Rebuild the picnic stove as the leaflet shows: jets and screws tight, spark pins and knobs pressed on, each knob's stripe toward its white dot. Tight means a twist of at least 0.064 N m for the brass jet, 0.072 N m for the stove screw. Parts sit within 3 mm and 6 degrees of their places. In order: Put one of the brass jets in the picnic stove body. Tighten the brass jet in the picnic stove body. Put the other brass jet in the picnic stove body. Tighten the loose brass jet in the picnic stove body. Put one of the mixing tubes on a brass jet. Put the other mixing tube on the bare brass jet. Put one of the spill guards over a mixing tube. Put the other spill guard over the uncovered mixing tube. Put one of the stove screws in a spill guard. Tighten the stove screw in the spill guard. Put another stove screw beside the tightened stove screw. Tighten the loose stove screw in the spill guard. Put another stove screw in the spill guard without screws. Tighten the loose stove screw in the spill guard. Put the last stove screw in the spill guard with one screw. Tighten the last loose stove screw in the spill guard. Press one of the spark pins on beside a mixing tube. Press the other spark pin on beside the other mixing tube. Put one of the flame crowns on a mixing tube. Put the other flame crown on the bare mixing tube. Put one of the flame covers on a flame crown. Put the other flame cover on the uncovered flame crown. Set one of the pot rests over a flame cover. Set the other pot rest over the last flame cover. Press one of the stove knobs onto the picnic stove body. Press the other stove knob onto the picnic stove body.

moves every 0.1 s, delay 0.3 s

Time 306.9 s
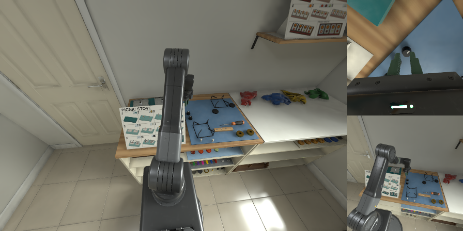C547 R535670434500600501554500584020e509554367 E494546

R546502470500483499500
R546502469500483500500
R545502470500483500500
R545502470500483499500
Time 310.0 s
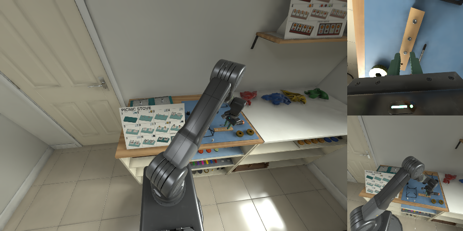C547 R609686388500600500454500589020e556560351 E494546

hold
hold
R500498499500500500480
hold
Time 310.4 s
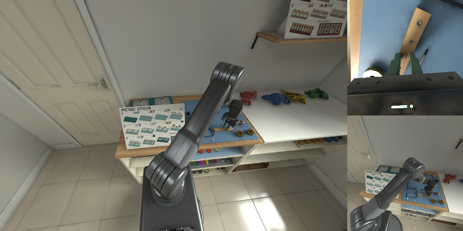C547 R609690388500600500448500585020e558562353 E494546

R499499499
hold
hold
hold
hold
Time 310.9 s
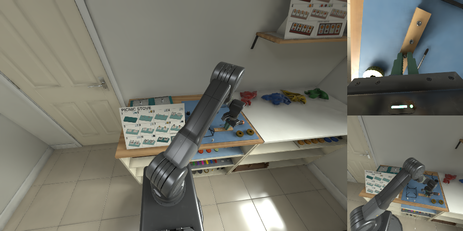C547 R609690388500600500448500585008e558562353 E494546

hold
R499492499
R498484500501499500500
R493476505501496500500
R486475511500493500500
R477480521499488499500
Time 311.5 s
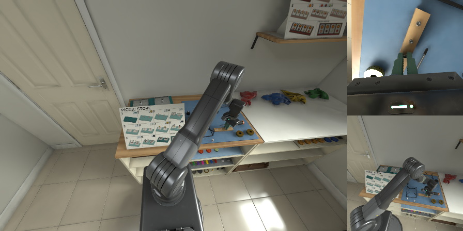C547 R609688388500600500448500585007e557562352 E494546

R470489528500483500500
R467493531500481500500
R466494531500481500500
R465494530500481500500
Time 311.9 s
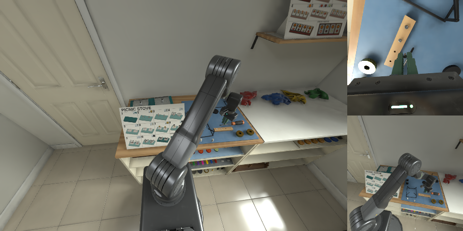C547 R602679395501600500437500577007e551556352 E494546

R464495528500481500500
R463495526500481500500
R461494524500482500500
R460494522501482500500
